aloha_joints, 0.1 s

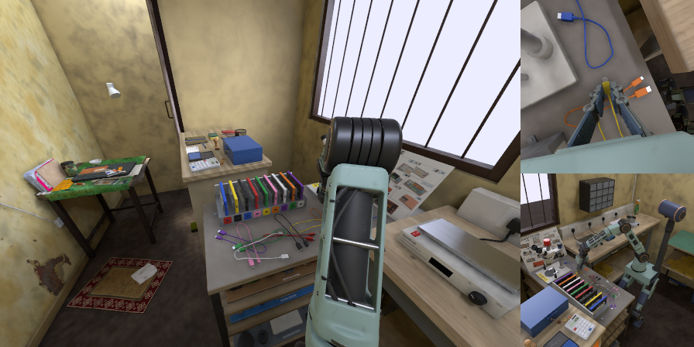R joints 34 30 -1 95 -21 49 79, 440 -377 854, -6 -30 -95, -98 19 0, 15. Torso joints 227. Base. Camera 7 106 1391, 83 -27 -48, -31 -95 0
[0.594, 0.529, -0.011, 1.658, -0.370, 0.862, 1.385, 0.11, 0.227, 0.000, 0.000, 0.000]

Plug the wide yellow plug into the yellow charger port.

[0.583, 0.452, 0.029, 1.690, -0.383, 0.899, 1.263, 0.00, 0.227, 0.000, 0.000, 0.000]
